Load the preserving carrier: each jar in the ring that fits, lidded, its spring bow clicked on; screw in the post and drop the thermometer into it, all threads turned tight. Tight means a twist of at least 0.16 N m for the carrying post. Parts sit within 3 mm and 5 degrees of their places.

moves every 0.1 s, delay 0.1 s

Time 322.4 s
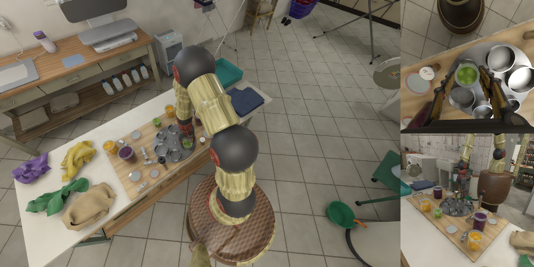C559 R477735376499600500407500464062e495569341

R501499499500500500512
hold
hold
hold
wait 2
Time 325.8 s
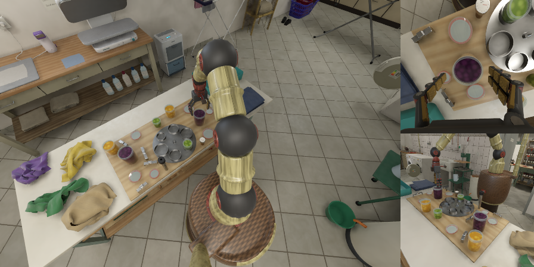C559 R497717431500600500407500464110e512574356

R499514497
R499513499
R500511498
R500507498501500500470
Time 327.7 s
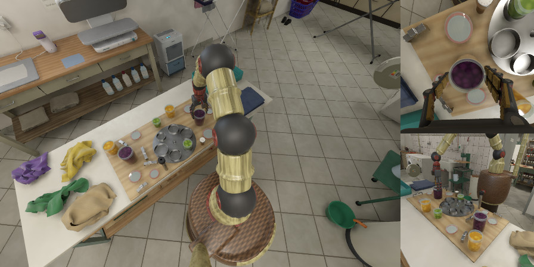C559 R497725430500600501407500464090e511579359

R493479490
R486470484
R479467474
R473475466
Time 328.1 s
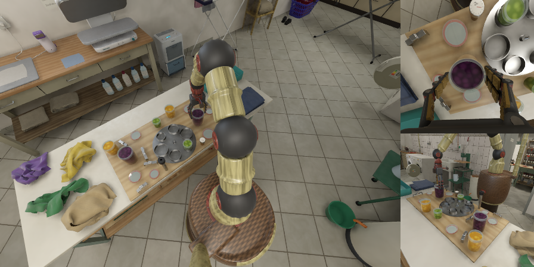C559 R493718424500600501407500464090e510573354

R469485463
R468494462
R470496464
R476497470
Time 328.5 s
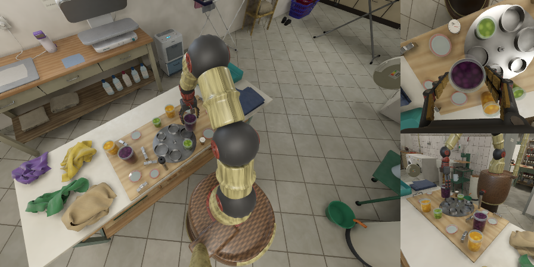C559 R480714409500600501407501464090e504565345

R483497479
R492497489
R498496496
hold
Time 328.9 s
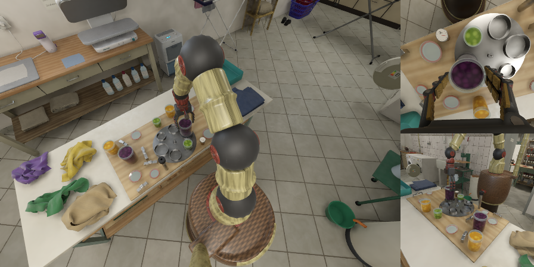C559 R474714402500600501407500464090e500563340

R501496500
hold
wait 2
R501496500
hold
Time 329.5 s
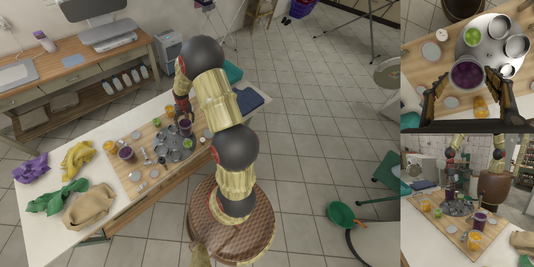C559 R474714401500600501407500464090e500563340

hold
hold
R500501499
R500506498
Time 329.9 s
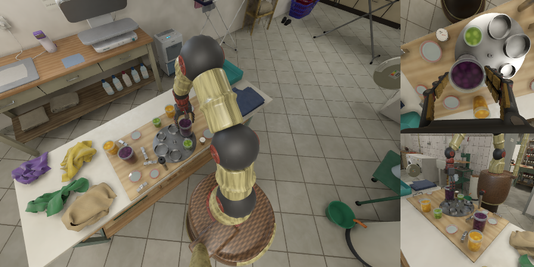C559 R474714402500600501407500464090e500563340

R500507498
R500504500
R501504500
R501506499
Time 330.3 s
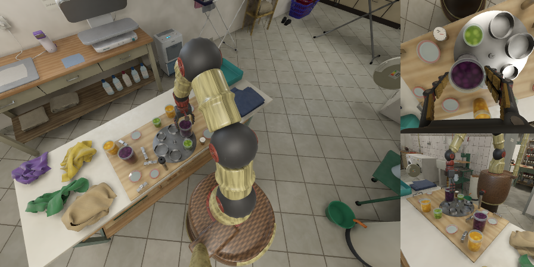C559 R474719402500600501407500464090e499566342

R501506498
R500505499
R500502499
R500500499
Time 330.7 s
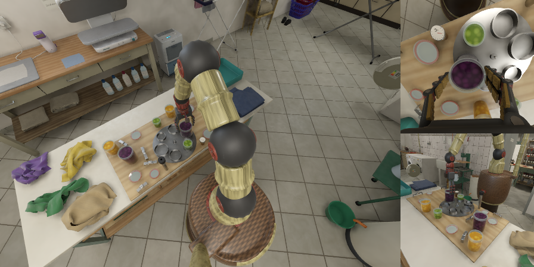C559 R474723402500600501407500464090e498568344

hold
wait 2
R501498498500500500512
hold
hold
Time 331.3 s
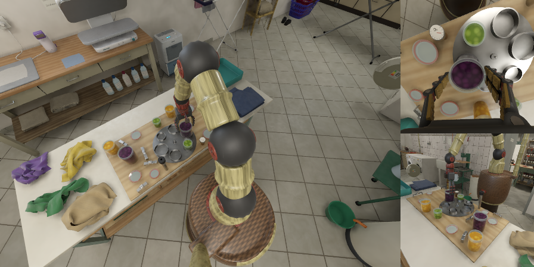C559 R474724402500600501407500464090e498569345

hold
hold
hold
R500493500
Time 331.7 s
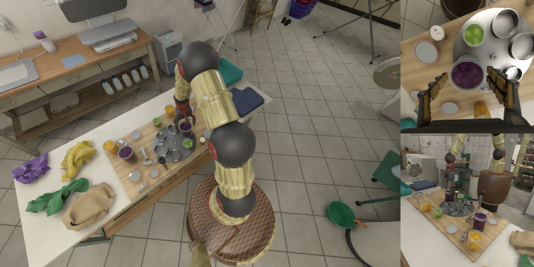C559 R474723402500600501407500464102e498569345

R500482500
R497476504
R493477509500499500500
R486485520500498500494
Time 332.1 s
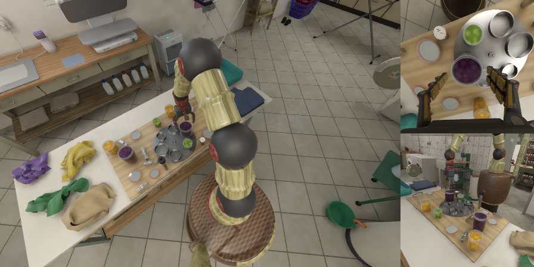C559 R472715404500600501407500463102e498565343

R478494531500497500500
R472501540499497500500
R469505543500497500500
R469507543501496500500
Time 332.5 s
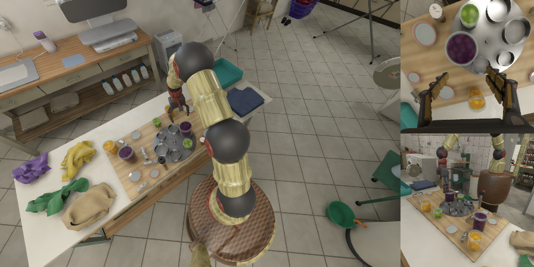C559 R462715418500600500408500460096e495571348

R470507542501496500500
R470508542501496501500
R470508542501497501500
R474507537501497501500
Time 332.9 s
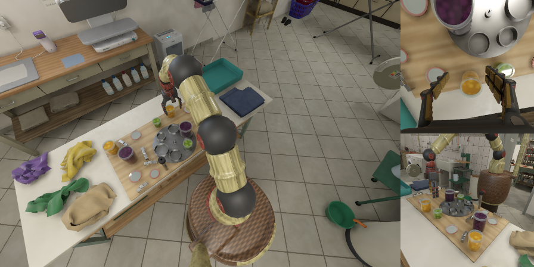C559 R449719437501600499411500454096e487586358

R480505529
R488502518502498501500
R496499506
R500498499
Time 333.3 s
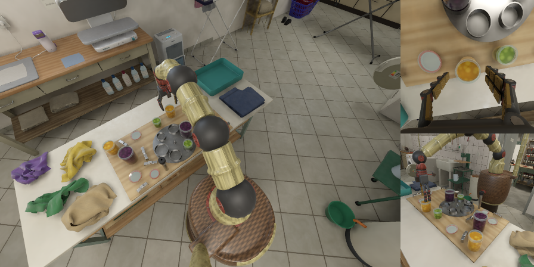C559 R442722447500600500413500451096e483600364

hold
hold
R500506499
R499512499
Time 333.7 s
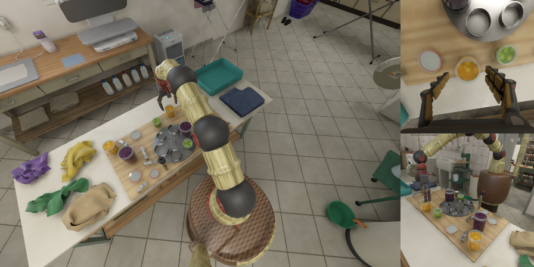C559 R441722448500600501413500451096e483600365

R499514498
R500513499
R501510498
R501506498500501500470
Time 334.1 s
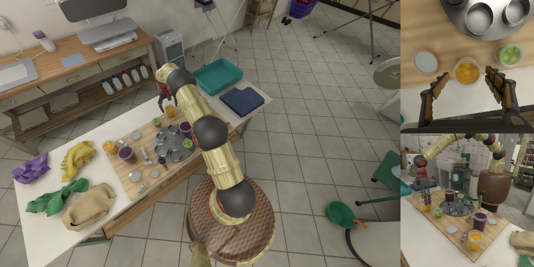C559 R441729447500600500413500451096e482604366

R501502499
R501501499
hold
hold
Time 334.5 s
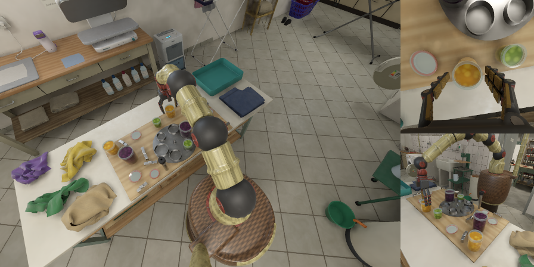C559 R441730447500600500412500452088e482606366

hold
hold
hold
hold
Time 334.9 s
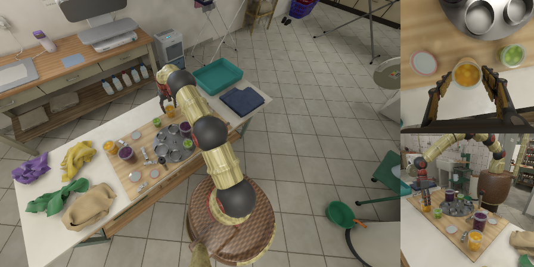C559 R441730447500600500412500452077e482606366

R502490494
R503482487
R505474476
R508472465
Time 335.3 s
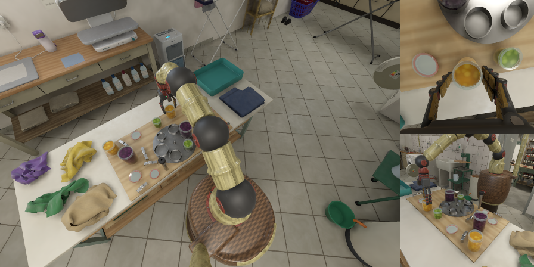C559 R442727443500600501412500452076e483601364

R511478456
R511485453
R511492453
R511496456
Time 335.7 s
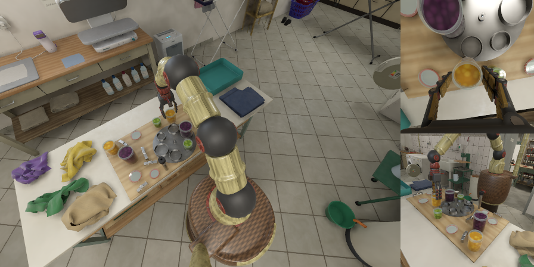C559 R446719425500600502412500452076e485584355

R509498464
R507498474
R504498487
Re496499504
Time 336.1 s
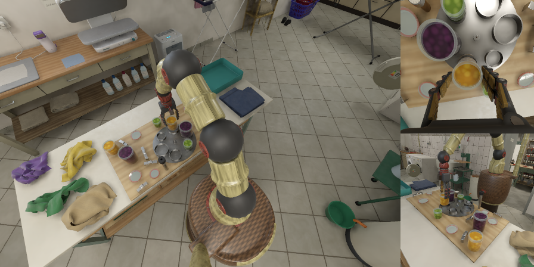C559 R449720412500600501412500452076e486576348

hold
R501497500
R501497499
R501501498
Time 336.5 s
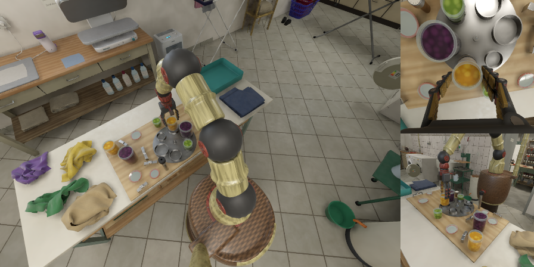C559 R449720411500600500412500452076e486575347

R501506498
R501507499
R501506500
R501506500
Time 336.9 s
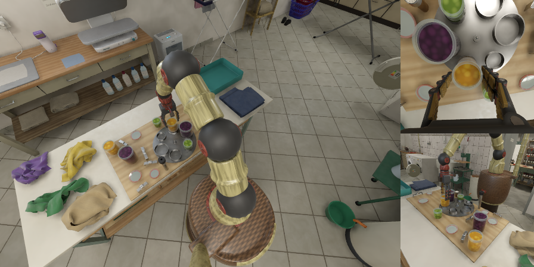C559 R449723411500600500412500452076e485577348

R501507499
R501507499
R501506499
R501503499
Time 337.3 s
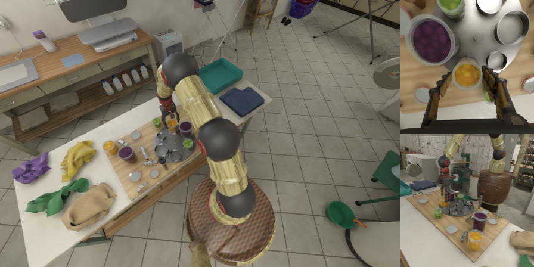C559 R449728411500600500412500452076e485580350

R501501499
hold
hold
R501499499500500500512
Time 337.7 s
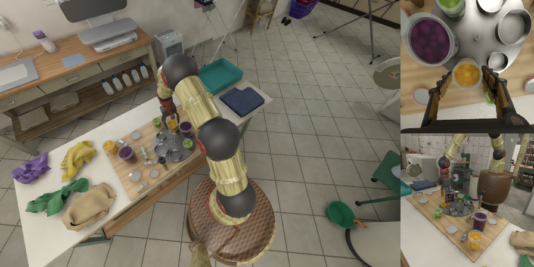C559 R449729411500600500412500452076e484581351

hold
hold
hold
hold
hold
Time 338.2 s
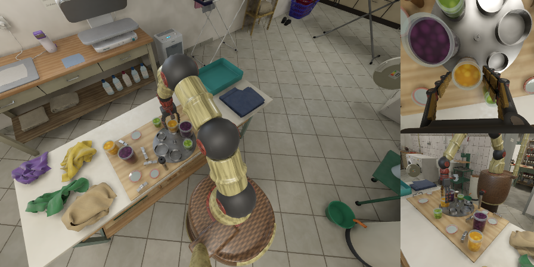C559 R449729411500600500412500452086e484581351

R501493499
R500484500
R498476501500499500500
R495475501500497500500
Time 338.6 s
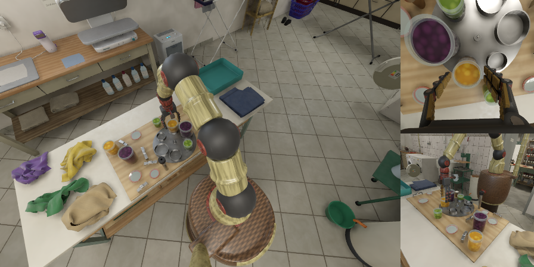C559 R449726411500600501412500452088e485579350

R487480505500495500493
R476488509500491500500
R467497512500488500500
R460502515500486500500
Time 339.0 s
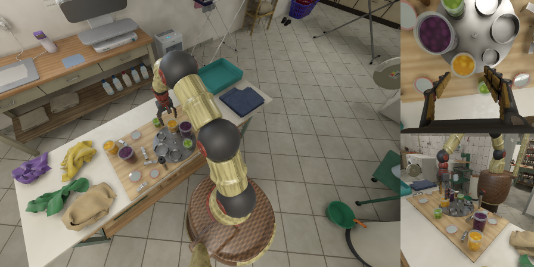C559 R443718414500600501416500445088e483577349

R458507516500485500500
R460513515501485501500
R467516511501487501500
R477515508501491501500
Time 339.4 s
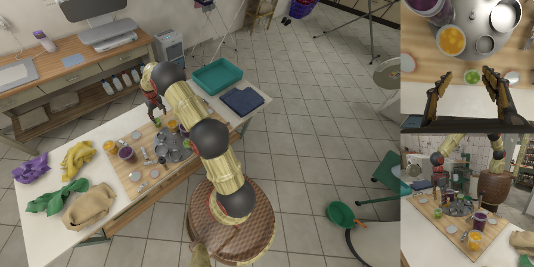C559 R425722421501600500430501428081e474589352

R487510505501495501500
R496503502
hold
R502497500500500501500
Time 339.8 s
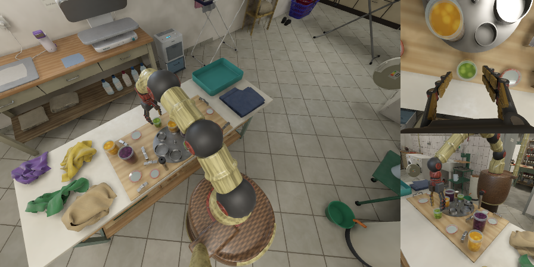C559 R418727423501600501437501422081e470596354

hold
hold
hold
hold
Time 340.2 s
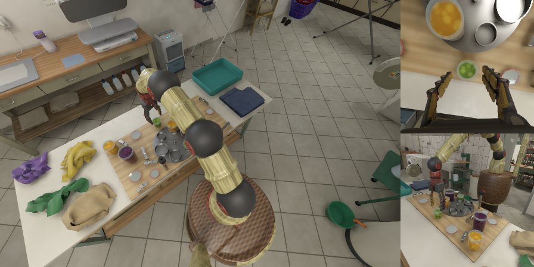C559 R418727423500600500437500422081e469596354

R502498500
hold
hold
hold
R502505499
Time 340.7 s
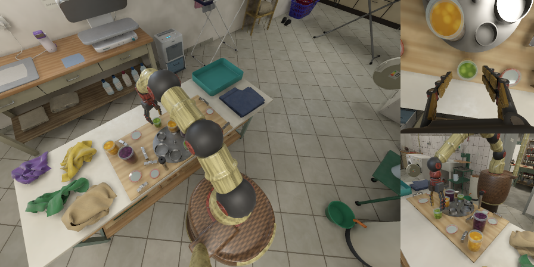C559 R418727424500600500437500422081e469596354

R502512499
R502516499
R501514500
R502511499
